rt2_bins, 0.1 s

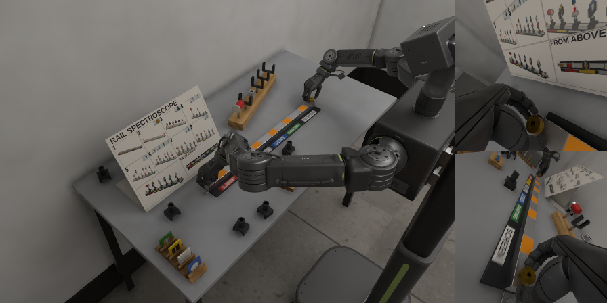R 575 -341 48, 0 0 -100, 30 95 0, 30, tips 13 18 104, 20 60 105, 6 61 105, -8 34 54, -18 33 48. L 576 331 46, 0 -1 -100, -46 -89 1, 30, tips 12 -18 105, 20 -61 105, 6 -60 105, -8 -34 55, -18 -33 50. Base. Camera -100 952 1113, 48 -52 -71, -73 -68 -1

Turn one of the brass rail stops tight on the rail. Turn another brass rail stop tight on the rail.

0 128 128 127 128 127 127 161 128 128 128 128 128 128 128 128 128 128 128 128 128 128 128 128 128 128 128 128 128 159 128 128 128 128 128 128 128 128 128 128 128 128 128 128 128 128 128 128
